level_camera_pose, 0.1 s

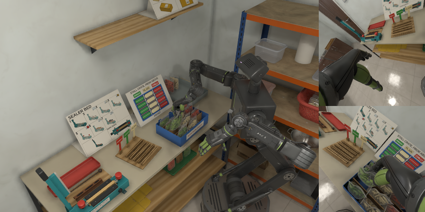R 76 1164 1441, -11 97 -22, -93 -2 37, 2, tips 15 37 125, 21 55 125, 4 54 125, -10 40 66, -21 39 59. L 227 1017 987, 0 100 0, 100 0 2, 96, tips 15 12 123, 21 -106 124, 4 -106 125, -13 -107 122, -28 -104 102. Base. Camera 1361, -2 60 80, 100 4 0
R519791610489597478407498537002t500500500i500500500m500500500r500500500l500500500 L557754497500600500600500502096t500500500i500500500m500500500r500500500l500500500 B500500500

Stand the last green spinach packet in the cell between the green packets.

R519793610491597477407500537000t501504499i499497499m500498499r500500499
